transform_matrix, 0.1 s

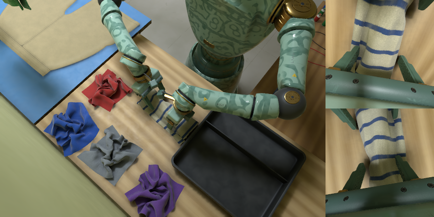R 525 12 31, -1 52 -86, 100 0 -1, 67. L 529 121 25, 0 -8 -100, -100 0 0, 86. Base. Camera 856 304 933, -32 -26 -91, -65 76 1
right matrix: 0.006 1.000 -0.006 0.525 0.855 -0.002 0.518 0.012 0.518 -0.008 -0.855 0.031; gripper: 0.067
left matrix: -0.005 -1.000 0.001 0.529 -0.997 0.005 -0.083 0.121 0.083 -0.002 -0.997 0.025; gripper: 0.086
base: 0.000 0.000 0.000

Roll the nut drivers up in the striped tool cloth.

right matrix: 0.006 1.000 -0.006 0.524 0.855 -0.002 0.519 0.013 0.519 -0.008 -0.855 0.025
left matrix: -0.005 -1.000 0.001 0.529 -0.997 0.005 -0.083 0.121 0.083 -0.001 -0.997 0.021
